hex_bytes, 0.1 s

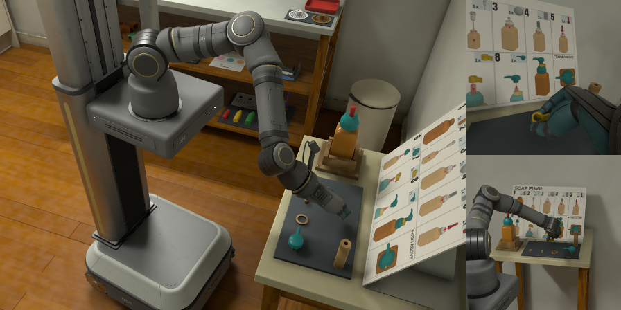R 276 767 657, 52 78 35, 56 0 -83, 8, tips 13 23 104, 13 51 105, 5 37 56. Base. Camera 812, 2 68 74, 100 -3 0

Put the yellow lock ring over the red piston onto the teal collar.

8FF77D784800800800FFF800800800800800800800800800800800800
